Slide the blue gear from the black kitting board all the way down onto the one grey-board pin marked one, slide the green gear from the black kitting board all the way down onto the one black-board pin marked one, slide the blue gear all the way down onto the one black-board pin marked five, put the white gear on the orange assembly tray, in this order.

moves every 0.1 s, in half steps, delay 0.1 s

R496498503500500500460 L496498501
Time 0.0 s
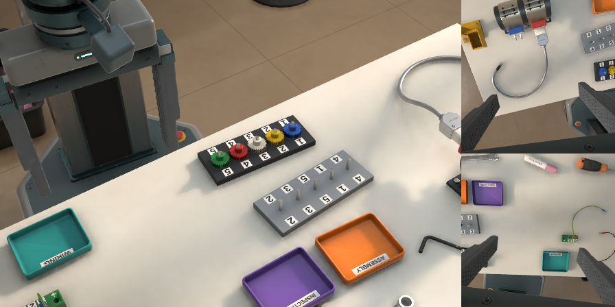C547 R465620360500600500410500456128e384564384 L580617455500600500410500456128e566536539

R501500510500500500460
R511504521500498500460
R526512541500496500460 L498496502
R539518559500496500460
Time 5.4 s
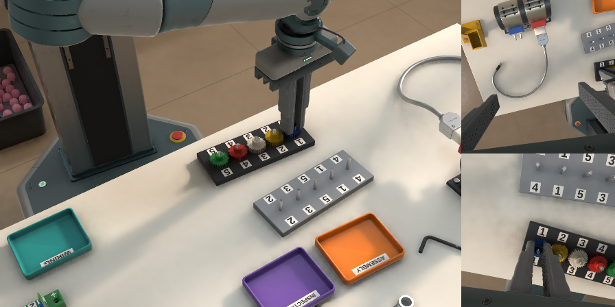C547 R521685441500600500420500440013e444598409 L580618455500600500410500456128e565536538

R496456501
R496454501
R500456498
R510464482
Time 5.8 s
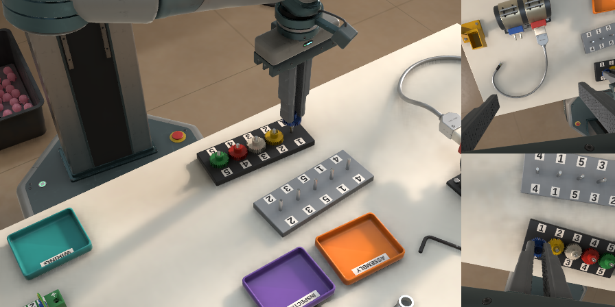C547 R521678440500600500420500440013e443594408 L580617455500600500410500456128e565536538

R521472461
R533482433
R544490413
R549500404
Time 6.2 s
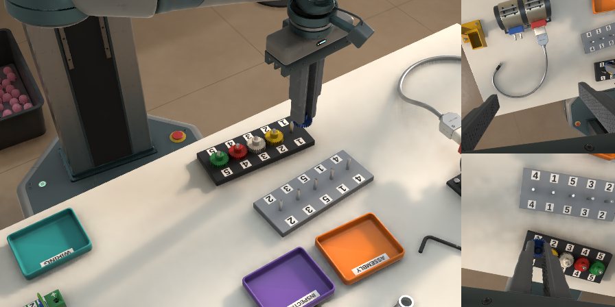C547 R525673432499600500420500440013e444592409 L580617455500600500410500456128e565536538

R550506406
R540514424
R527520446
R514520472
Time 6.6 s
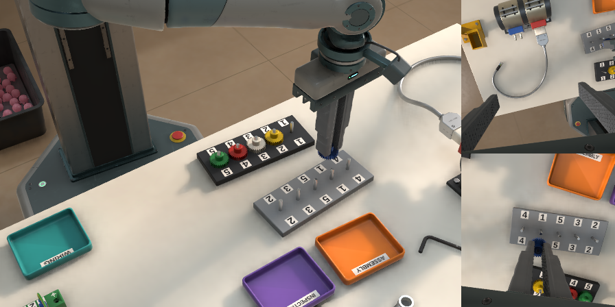C547 R534675416499600501420500441013e449596414 L580618455500600500410500456128e565536538

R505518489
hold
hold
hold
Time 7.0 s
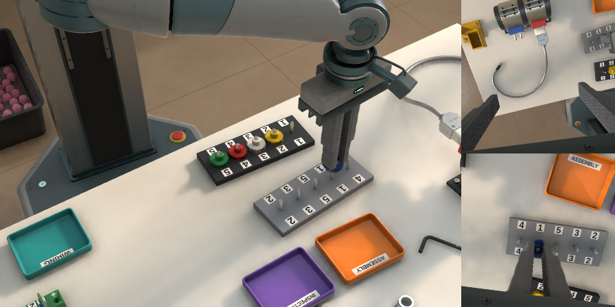C547 R535678414500600500420500440013e451598416 L580617455500600500410500456128e565536538

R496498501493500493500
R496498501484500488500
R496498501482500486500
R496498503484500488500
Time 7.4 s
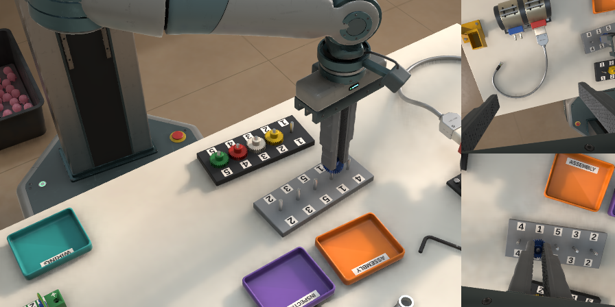C547 R535678414504600494420500440013e448597414 L580618455500600500410500456128e565536538

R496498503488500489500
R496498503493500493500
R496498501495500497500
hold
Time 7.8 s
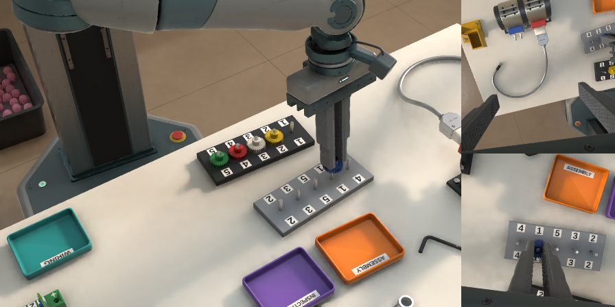C547 R535678414510599487420500441013e445595411 L580617455500600500410500456128e565536538

hold
hold
hold
R498498500500500500508
R498500500
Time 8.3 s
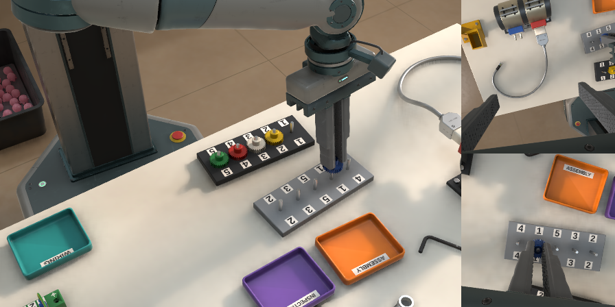C547 R535679414510599486420500441013e445594410 L580617455500600500410500456128e565536538

R498504500
R498508500
R498510500
R498510500
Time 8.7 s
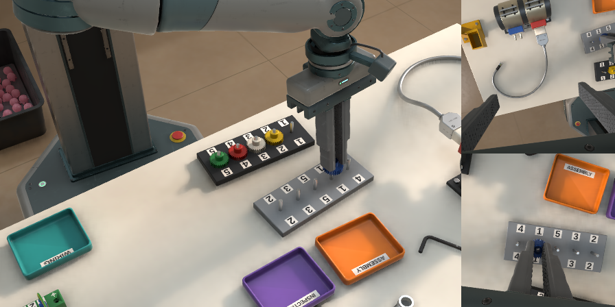C547 R535680414510599486420500441013e446595411 L580617455500600500410500456128e565536538

R496510501
R496510501
R496510501
R498510500
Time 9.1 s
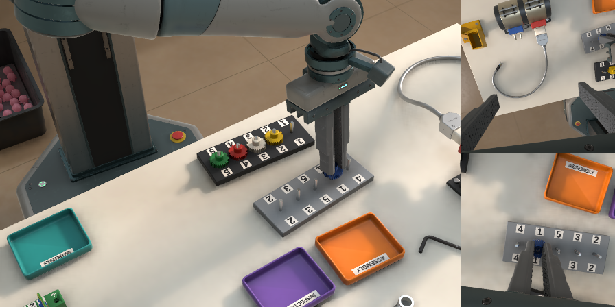C547 R535682414510599486420500441013e446596411 L580617455500600500410500456128e565536538

R498512502
R498512502
R496512503
R496510501
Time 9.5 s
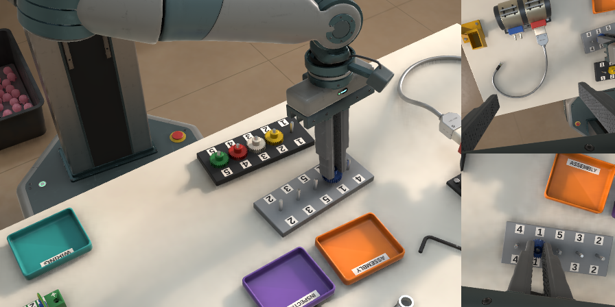C547 R535685414510599486420500441013e446598411 L580617455500600500410500456128e565536538

R496508501
R498504500
hold
hold
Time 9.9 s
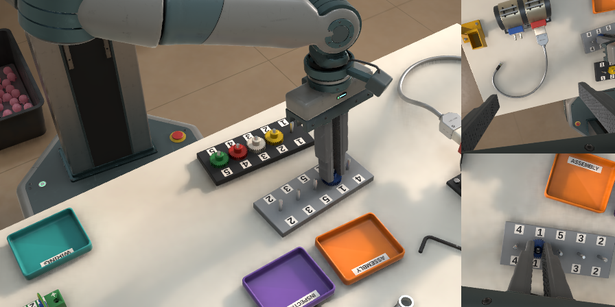C547 R535686414510599486420500441013e446599411 L580617455500600500410500456128e565536538

R498500502500500500511
hold
hold
R496498501
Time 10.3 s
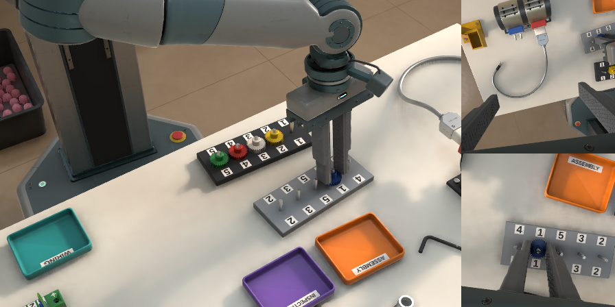C547 R535686414510599486420500441024e446599412 L580618455500600500410500456128e565536538

hold
R496490501
R498480500
R498468500
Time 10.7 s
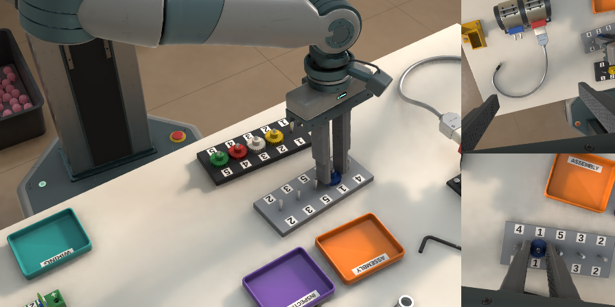C547 R535686414510599486420500441024e446599411 L580617455500600500410500456128e565536538

R494462501
R482460504502500500500
R467462509505500503500
R439464513507500505500
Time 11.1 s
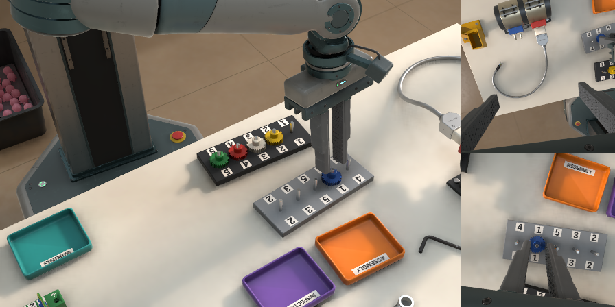C547 R534680414510599487420500441024e445595410 L580617455500600500410500456128e565536538

R416470518507500505500
R396480523509500505500
R386486524509500507500e430474447
R382494525509500507500e431480451
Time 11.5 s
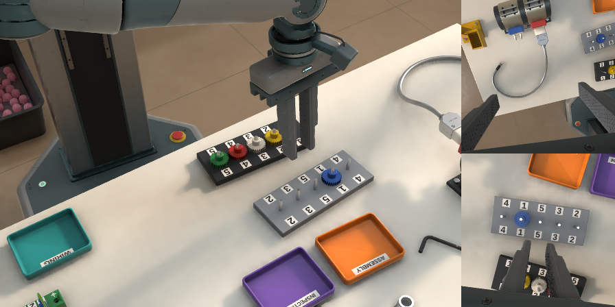C547 R519675417507599491420500440024e435590402 L580617455500600500410500456128e565536538

R382500525509500509500e431492455
R388508526509500509500e436502460
R400514524509500507500
R422520519509500507500
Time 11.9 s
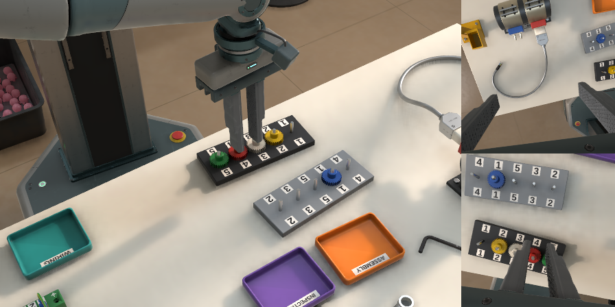C547 R499675421503600496420500440024e422587393 L580617455500600500410500456128e565536539

R443524514507500507500
R469522508505500505500
R486518502
R494510501
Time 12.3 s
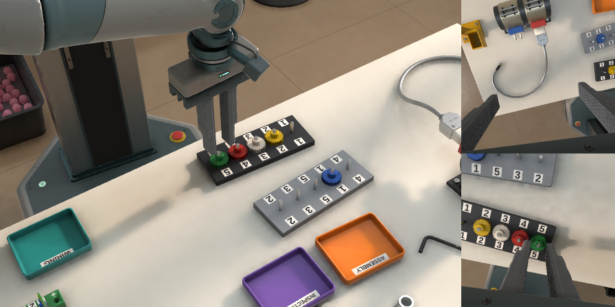C547 R490679424500600499420500441024e415589389 L580617455500600500410500456128e566536538

hold
hold
hold
R498508502
R498518502
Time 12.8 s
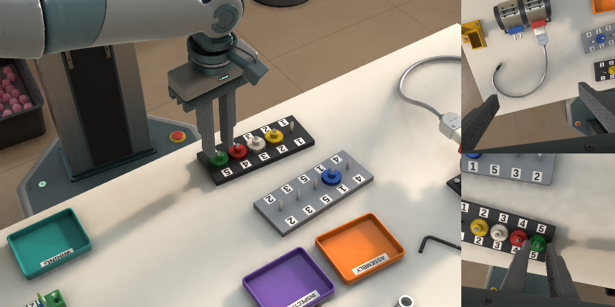C547 R490680423500600500420500441024e415590389 L580617455500600500410500456128e566536538

R498526502
R498526500
R498520500
R498512500
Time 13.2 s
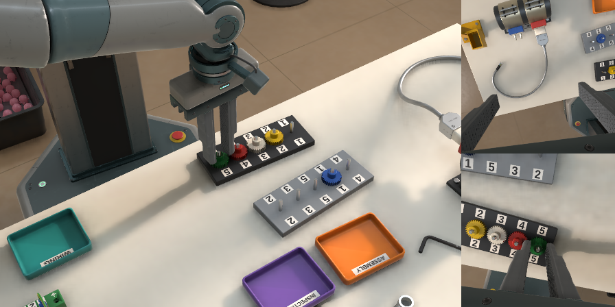C547 R490685424500600500420500441024e416593389 L580617455500600500410500456128e566536538

hold
R496500501
R496500501500500500476
hold
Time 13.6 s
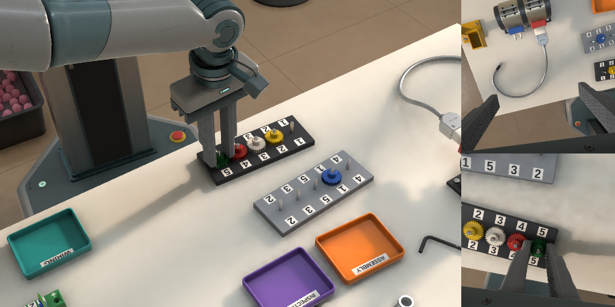C547 R490686424500600500420500441023e416594389 L580617455500600500410500456128e566536538

hold
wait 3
R498488500
R498476500
R498462500
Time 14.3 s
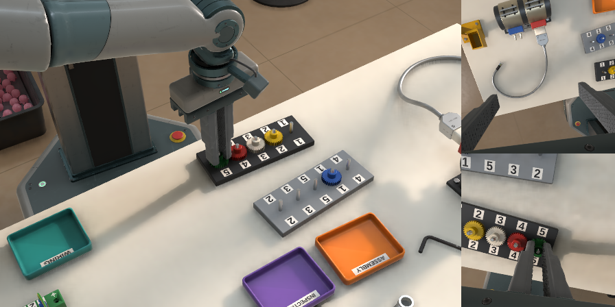C547 R490686424500600500420500441013e416594389 L580618455500600500410500456128e566536538

R496456503
R498454502
R500456502
R514466510
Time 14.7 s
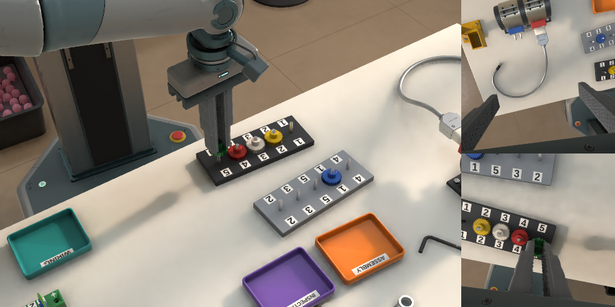C547 R490678424500600500420500441013e415590389 L580617455500600500410500456128e566536538

R531474520
R555482533
R572488540
R584496549
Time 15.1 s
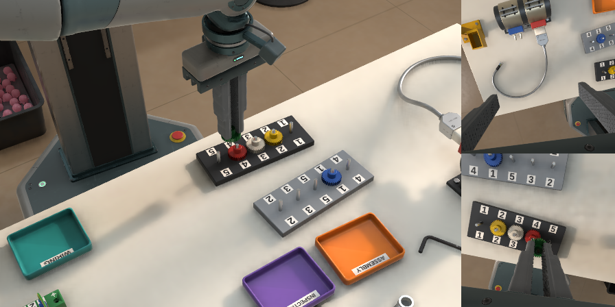C547 R497674427499600500420500441013e420587392 L580617455500600500410500456128e566536538

R588500552e587508559
R586504551
R579508546
R560514536
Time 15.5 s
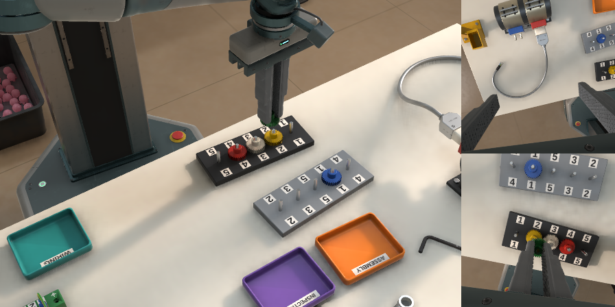C547 R513674436499600500420499441013e435588402 L580618455500600500410500456128e566536538

R542516526
R520518513
R507516507
hold
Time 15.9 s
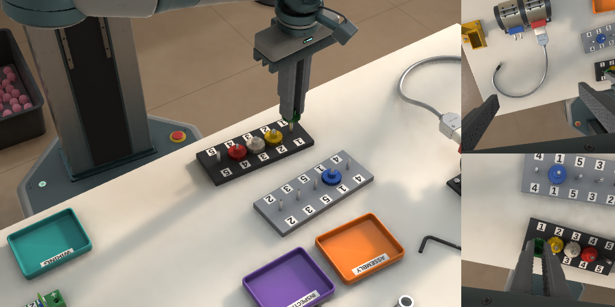C547 R520678441499600500420499440013e443592409 L580617455500600500410500456128e565536538

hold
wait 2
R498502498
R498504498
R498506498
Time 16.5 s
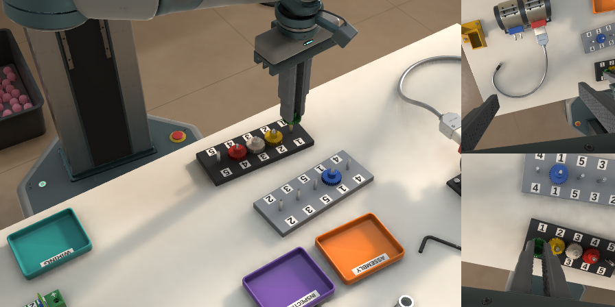C547 R520679441500600500420500440013e444593409 L580617455500600500410500456128e565536538

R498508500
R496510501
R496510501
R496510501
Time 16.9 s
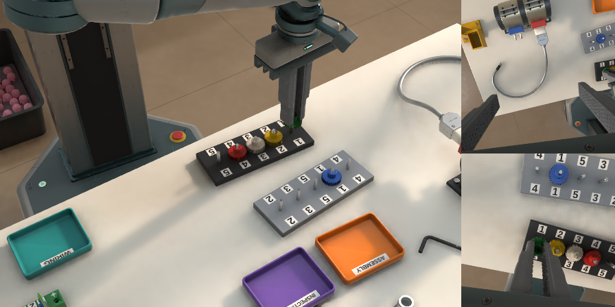C547 R520680440500600500420500441013e444594409 L580617455500600500410500456128e565536538

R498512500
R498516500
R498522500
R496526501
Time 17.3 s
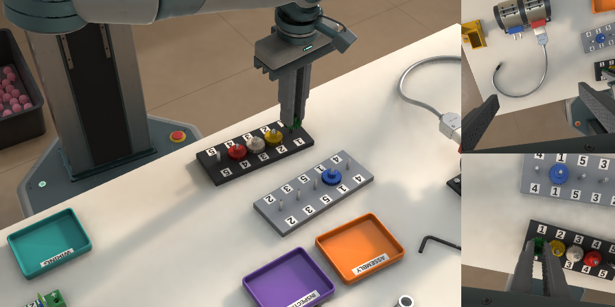C547 R520681440500600500420500441013e444594409 L580617455500600500410500456128e566536538

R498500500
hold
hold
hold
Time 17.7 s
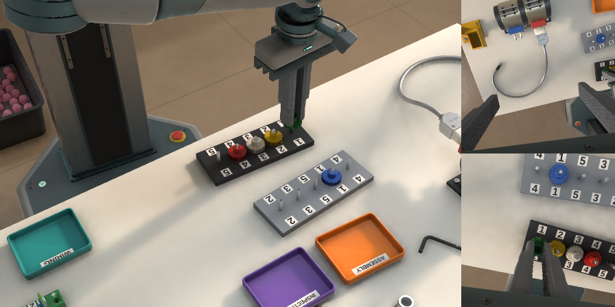C547 R521681440500600500420500441013e444594409 L580618455500600500410500456128e566536538

hold
hold
R496494501
R498490500
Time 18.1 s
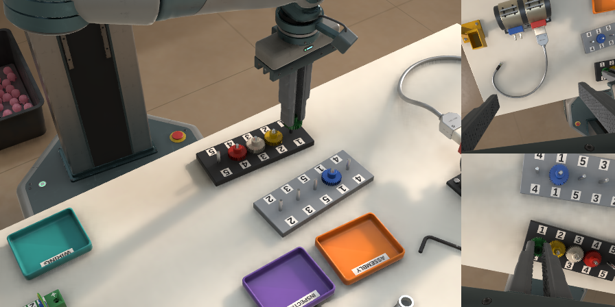C547 R521681440500600500420500440013e444594409 L580617455500600500410500456128e565536538

R498488500
R498490500
hold
hold
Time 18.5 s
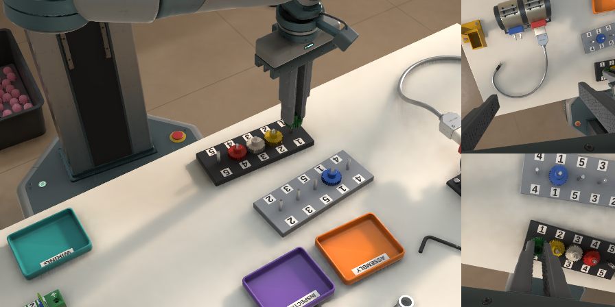C547 R521679440500600500420500441013e444593409 L580617455500600500410500456128e565536538

hold
hold
R495500505
R493502505
R493502505
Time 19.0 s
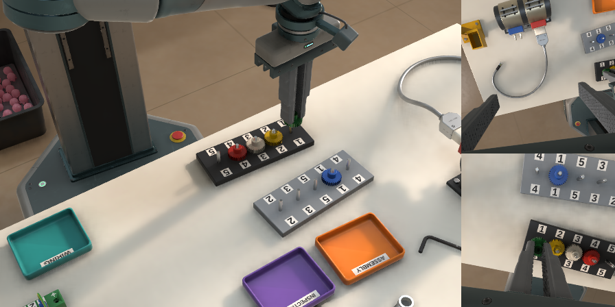C547 R520679440500600500420500441013e444593409 L580617455500600500410500456128e565536538

R496502503
R498504502
R498508500
R496510501
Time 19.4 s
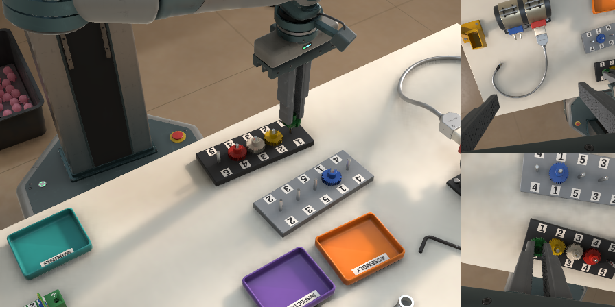C547 R520680441500600500420500441013e444594409 L580617455500600500410500456128e565536538

R496512501
R498512500
R498510500
R498510502
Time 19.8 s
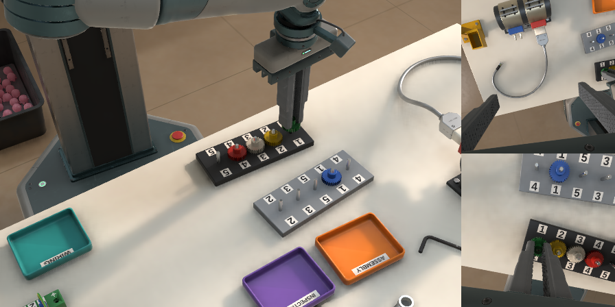C547 R520683441500600500420500441013e444595409 L580617455500600500410500456128e565536538

R498510502
R498510502
R498512500
R498514500
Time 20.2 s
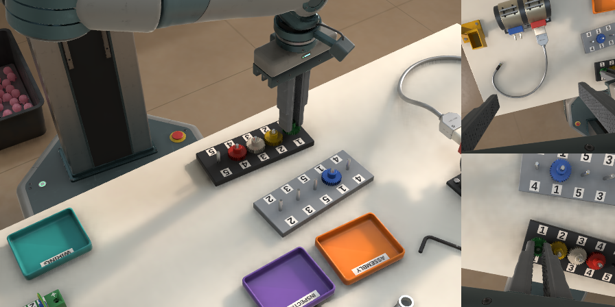C547 R520685441500600500420500441013e444596409 L580617455500600500410500456128e565536538

R498512500
hold
hold
R496502501500500500511
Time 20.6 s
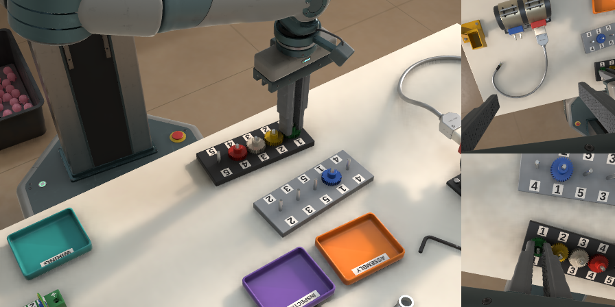C547 R520687441500600500420500441013e444598409 L580617455500600500410500456128e565536538

hold
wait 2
R496500503
R496492503
R498482500
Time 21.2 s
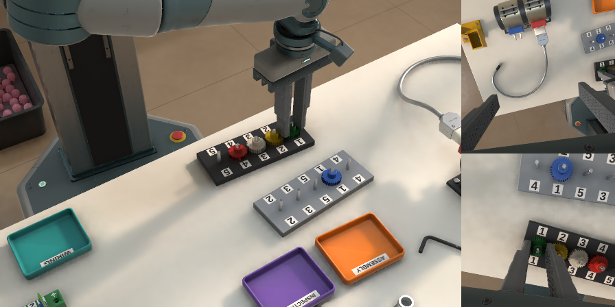C547 R520687441500600500420500441024e444598409 L580617455500600500410500456128e565536538

R498470500
R498462498
R503458494
R509458481
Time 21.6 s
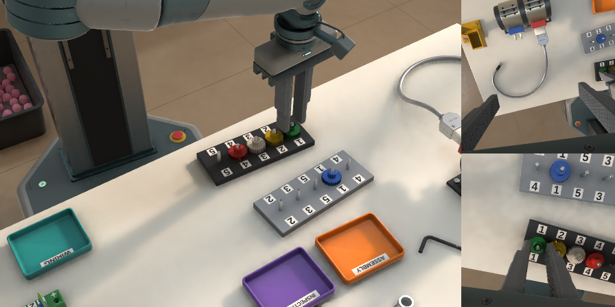C547 R520683441500600500420500441024e444595409 L580617455500600500410500456128e565536538

R520462459
R532468437
R542478422
R547488415
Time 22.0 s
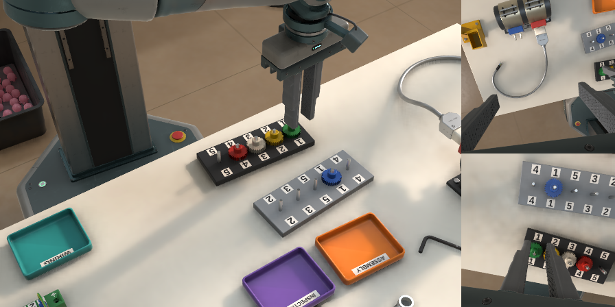C547 R524676434500600500420500441024e444592409 L580617455500600500410500456128e565536538

R545502417
R540510424
R528518442
R519522463
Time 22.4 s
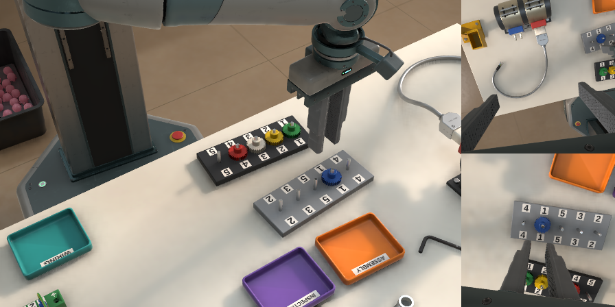C547 R532676419499600501420500441024e448595413 L580617455500600500410500456128e565536538

R508524483
R501518494
R498510498
hold
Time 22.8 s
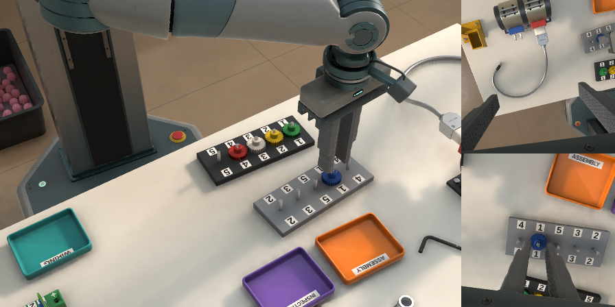C547 R535680414499600500420500441024e451599416 L580617455500600500410500456128e565536538

hold
R498498500
hold
hold
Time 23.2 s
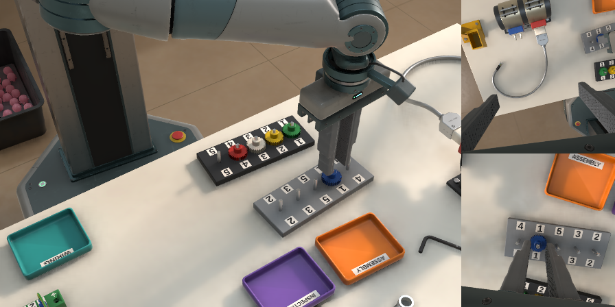C547 R535681414500600500420500441024e451599416 L580617455500600500410500456128e565536538

R496508501
R496518501
R496524501
R498524502
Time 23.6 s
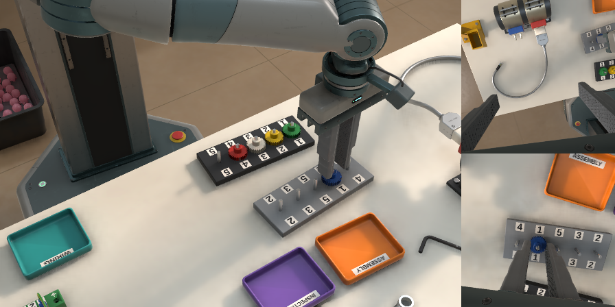C547 R535683414500600500420500440024e451600417 L580617455500600500410500456128e565536538

R498518502
R498510500
R496504501
hold
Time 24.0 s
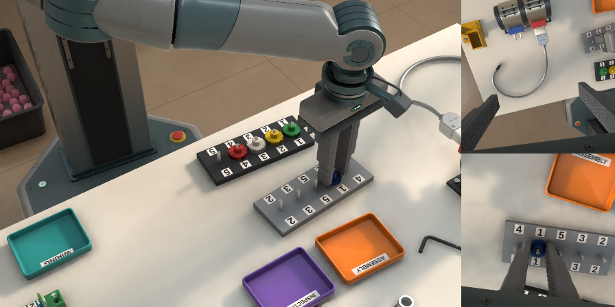C547 R535686413500600500420500441024e451603417 L580617455500600500410500456128e565536538

R496498503500500500476
hold
hold
hold
